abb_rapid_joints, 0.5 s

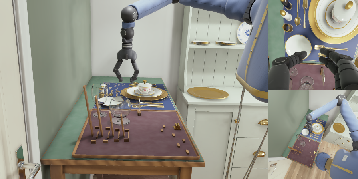R joints 107 42 -119 108 -72 5 -38, 739 -282 157, 1 -4 -100, -98 -19 0, 40, tips 0 -32 177, 15 30 178, -15 31 178. Torso joints 893. Base. Camera 474 1110 510, 15 -95 -28, -99 -16 3
MoveAbsJ [107.2,42.4,-119.0,107.6,-72.0,5.1,-37.8], vmax, fine, tool0;
g_MoveTo 39.9;
Set_thumb [0.0,-31.9,176.9];
Set_index [15.2,30.5,178.2];
Set_middle [-15.2,30.5,177.9];
Set_torso [892.8];
Set_base [0.0,0.0,0.0];

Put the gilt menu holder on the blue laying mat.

MoveAbsJ [105.1,37.6,-116.9,119.2,-72.5,1.0,-21.8], vmax, fine, tool0;
g_MoveTo 39.6;
Set_thumb [0.0,-31.7,176.9];
Set_index [15.2,30.6,178.1];
Set_middle [-15.2,30.1,177.8];
